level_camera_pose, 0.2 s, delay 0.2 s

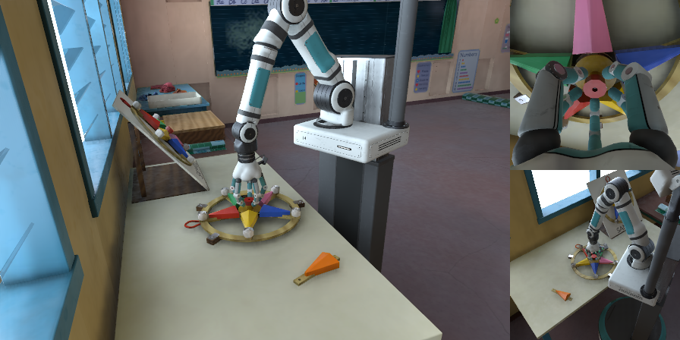R -47 542 1074, 0 100 0, -7 0 -100, 47, tips 0 -31 146, 30 -10 147, 18 26 147, -19 25 147, -29 -9 147. Base. Camera 610, -2 37 93, 100 5 0
R488635518500600500493500400047t500500500i500500500m500500500r500500500l500500500 B500500500

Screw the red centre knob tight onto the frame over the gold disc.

R488636518500600501570500428047i500500499m501500500
